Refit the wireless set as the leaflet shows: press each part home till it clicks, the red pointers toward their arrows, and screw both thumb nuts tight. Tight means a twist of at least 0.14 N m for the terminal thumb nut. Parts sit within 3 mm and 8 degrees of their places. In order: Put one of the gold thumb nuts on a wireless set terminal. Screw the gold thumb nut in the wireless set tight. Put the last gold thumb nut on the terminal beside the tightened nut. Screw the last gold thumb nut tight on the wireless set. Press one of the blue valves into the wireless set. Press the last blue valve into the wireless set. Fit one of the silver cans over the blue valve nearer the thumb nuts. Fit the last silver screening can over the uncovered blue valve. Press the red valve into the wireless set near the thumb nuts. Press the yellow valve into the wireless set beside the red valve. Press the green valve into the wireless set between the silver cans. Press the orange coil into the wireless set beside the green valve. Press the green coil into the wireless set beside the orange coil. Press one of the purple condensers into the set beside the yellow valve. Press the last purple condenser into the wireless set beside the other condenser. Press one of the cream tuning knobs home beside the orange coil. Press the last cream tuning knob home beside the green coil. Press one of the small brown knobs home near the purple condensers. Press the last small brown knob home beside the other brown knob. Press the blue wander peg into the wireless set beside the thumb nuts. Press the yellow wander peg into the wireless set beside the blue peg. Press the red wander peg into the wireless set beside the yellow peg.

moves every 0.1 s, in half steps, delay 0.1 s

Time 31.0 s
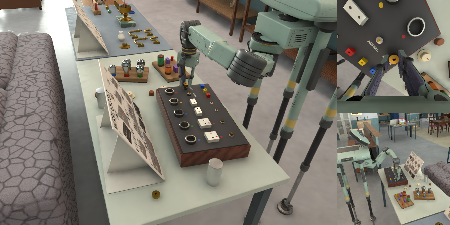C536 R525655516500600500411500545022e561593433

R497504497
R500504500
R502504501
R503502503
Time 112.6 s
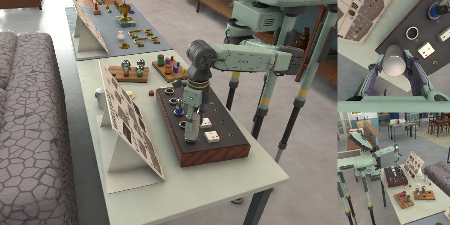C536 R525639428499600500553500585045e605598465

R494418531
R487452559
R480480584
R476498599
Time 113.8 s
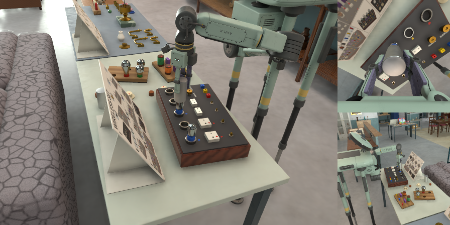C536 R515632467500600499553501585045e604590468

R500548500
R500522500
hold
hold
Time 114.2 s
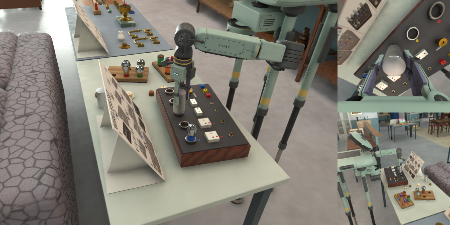C536 R515643467499600500553500585045e605595466

R500500500
hold
R502502501
R502506499
R502508499
R500510500
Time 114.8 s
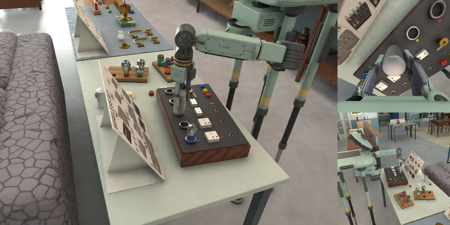C536 R516644467499600500553500585045e605596466

R500512500
R500512500
R500510500
R500510500
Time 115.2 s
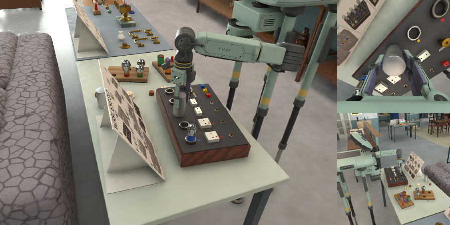C536 R516646467499600500553500585045e605597466

R500510500
R500510500
R500510500
R500512500
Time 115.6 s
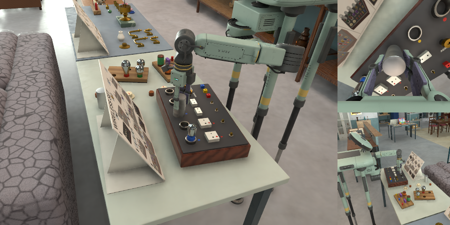C536 R516648467500600500553500585045e605598466

R500508500
R500504500
R500500500
hold
R500500500500500500500
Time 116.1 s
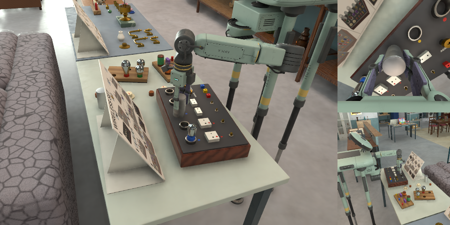C536 R516648467500600500553500585045e605598466

hold
hold
R500500500500500500515
R500500500500500500510
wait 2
R500492500500500500513
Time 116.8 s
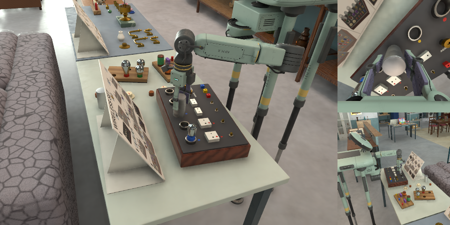C536 R516648467500600500553500585055e605598466

R500472500
R499446502
R497416505
R486394515499504498500
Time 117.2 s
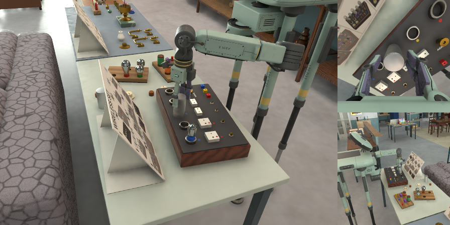C536 R516642467500600500553500585068e605595466

R464388534499508498500
R440392555500512500500e419456508
R417406571500516500500e395466508
R404432576500520500500e382474510
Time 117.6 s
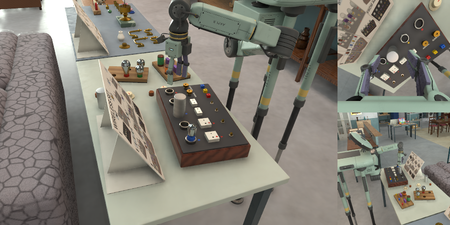C536 R509619473500600500557500582068e595585469

R393462575500522500500e378482516
R389486570500522500500
R387500561500520500500
R380502555500520500500
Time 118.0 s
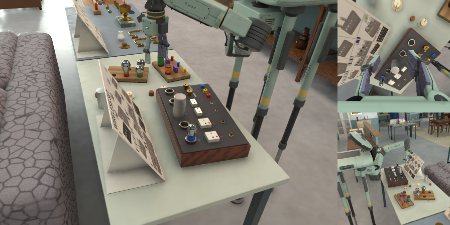C536 R485610490501600500570499571068e564580474

R378502549499520502500
R376504540499522502500
R372508531499522502500
R372522522499520502500
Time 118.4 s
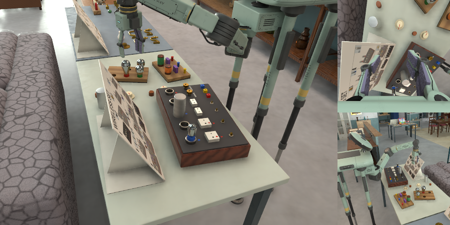C536 R463610498501600500579499562068e545580482

R379550514499518504500
R393574507499518504500e418536561
R418596503497514503500
R449606499497508503500
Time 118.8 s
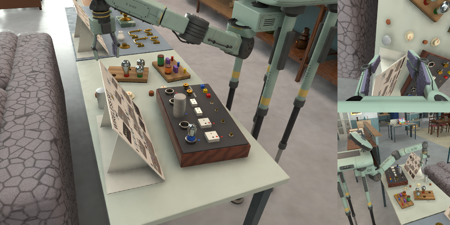C536 R436621502501600501587498549068e520588499

R476610496
R495608497
R501604498
R500592500
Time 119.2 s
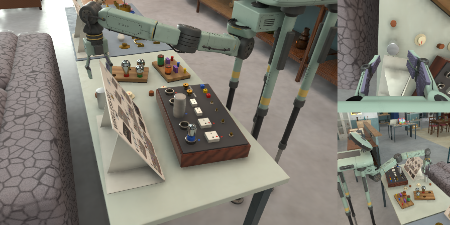C536 R432643502501600500588500547068e521599493

R500568500
R500542500
R500516500
hold
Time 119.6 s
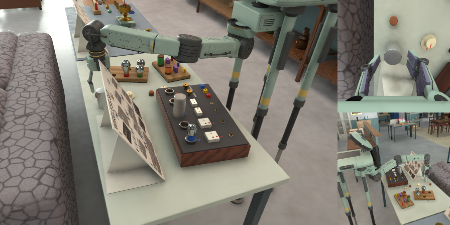C536 R432655502500600500588500547068e521603491

hold
R500504500500498500500
R501510498500496500500
R499528498500492500500
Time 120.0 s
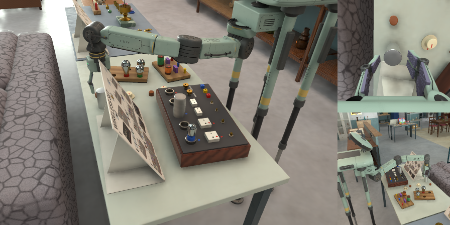C536 R432656502500600500588500548068e521604490

R499544498500488500500
R499546498500490500500
R499532498500494500466
R498516499
